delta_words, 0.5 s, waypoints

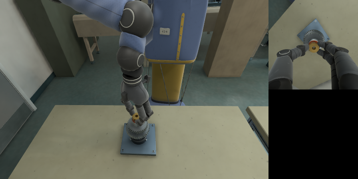R -25 464 363, 0 100 1, 69 1 -72, 24, tips 0 -24 176, 15 23 178, -15 23 177. Base. Camera 649, -5 67 74, 100 7 0

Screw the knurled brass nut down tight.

R right 2 up 1 cw 52 close 15t500529486i500478491m500477490 B500500500
